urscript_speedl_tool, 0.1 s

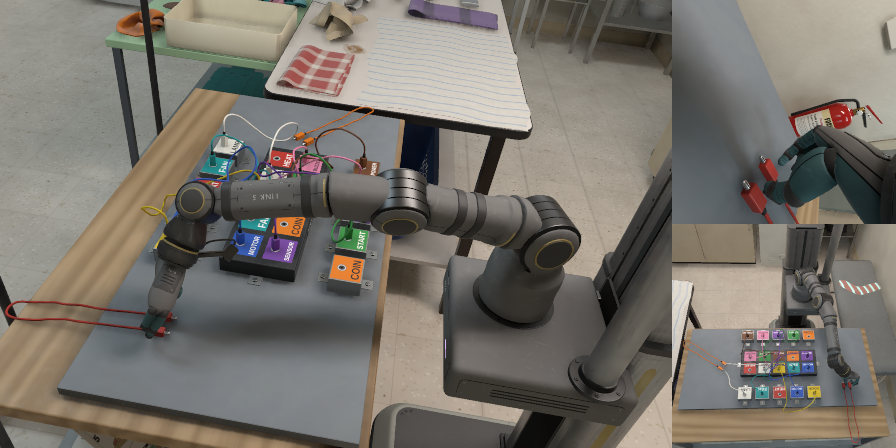R -232 740 609, -34 94 3, -14 -2 -99, 14, tips 13 21 104, 13 59 105, 5 36 62. Base. Camera 780, 6 63 77, 100 -9 0

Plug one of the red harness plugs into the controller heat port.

speedl(in_tool([0.004, 0.000, 0.006, 0.00, 0.00, 0.00]), a=5)
rq_move(226)
set_thumb([0.000, 0.018, 0.000])
set_index([0.000, -0.012, 0.000])
set_middle([0.000, 0.000, 0.000])
set_base([0.000, 0.000, 0.00])
